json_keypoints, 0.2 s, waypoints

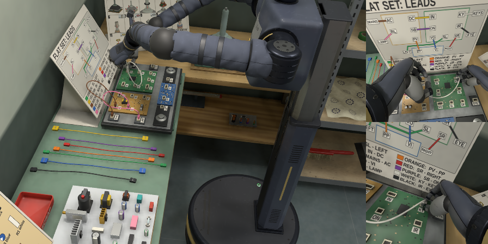R 606 -308 830, 5 34 -94, 100 -9 3, 0, tips 15 37 124, 17 54 125, 7 45 63, -10 43 56, -22 42 50. L 592 -154 956, -14 -52 -84, -94 -21 29, 4, tips 18 -32 107, 18 -59 108, 7 -44 67, -10 -42 59, -21 -40 54. Base. Camera 308 1279 1899, 1 -76 -65, -99 -8 7
{"right": {"points": [600.1, -348.7, 943.1, 596.5, -307.5, 830.0, 616.4, -309.2, 830.5], "thumb": [15.0, 36.8, 123.9], "index": [17.0, 54.4, 125.5], "middle": [6.6, 44.8, 62.8], "ring": [-10.0, 43.3, 55.5], "little": [-22.0, 42.1, 50.4]}, "left": {"points": [609.4, -91.6, 1057.6, 581.0, -156.3, 959.9, 603.4, -151.3, 953.0], "thumb": [17.7, -32.4, 106.7], "index": [18.1, -59.0, 108.3], "middle": [6.7, -43.7, 67.1], "ring": [-9.8, -41.7, 59.2], "little": [-21.2, -40.3, 53.8]}, "base": [0.0, 0.0, 0.000]}

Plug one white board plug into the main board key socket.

{"right": {"points": [600.0, -349.4, 938.0, 596.0, -308.5, 824.8, 615.9, -310.2, 825.3], "thumb": [16.5, 50.7, 119.2], "index": [18.7, 40.5, 120.0], "middle": [6.6, 44.8, 62.7], "ring": [-10.3, 42.7, 55.8], "little": [-21.5, 41.6, 50.7]}, "left": {"points": [609.9, -92.1, 1057.6, 583.1, -156.3, 959.3, 602.5, -151.9, 953.4], "thumb": [17.6, -34.2, 105.1], "index": [18.7, -55.1, 106.3], "middle": [6.7, -43.7, 66.4], "ring": [-9.9, -41.8, 58.5], "little": [-20.8, -40.6, 53.4]}}
